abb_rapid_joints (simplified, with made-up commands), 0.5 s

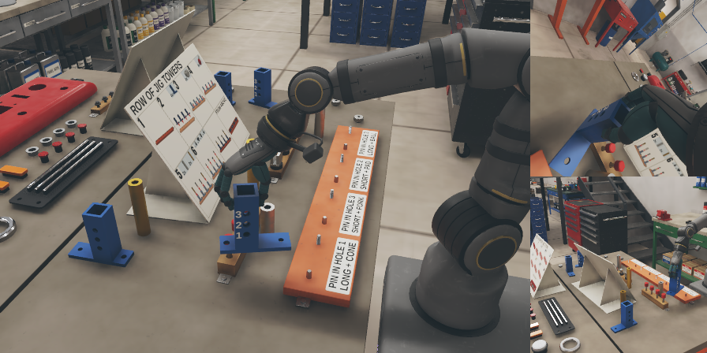R joints -28 -17 -26 122 7 38 -25, 425 40 1066, 0 -1 -100, 93 37 0, 34, tips 13 14 105, 18 61 105, 3 61 105. Torso joints 530. Base. Camera 220 637 1521, 23 -81 -54, -96 -27 0
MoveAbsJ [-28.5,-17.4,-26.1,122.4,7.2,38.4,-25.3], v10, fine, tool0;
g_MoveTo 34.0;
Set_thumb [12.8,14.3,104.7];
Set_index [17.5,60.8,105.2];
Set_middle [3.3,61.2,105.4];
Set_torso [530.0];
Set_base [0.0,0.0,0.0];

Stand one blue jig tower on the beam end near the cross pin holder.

MoveAbsJ [-38.1,-22.6,-42.9,123.4,16.7,51.1,-61.3], v150, fine, tool0;
g_MoveTo 19.0;
Set_thumb [14.9,44.1,95.3];
Set_index [16.9,41.2,99.3];
Set_middle [4.2,48.6,101.3];
Set_base [0.1,0.1,0.0];
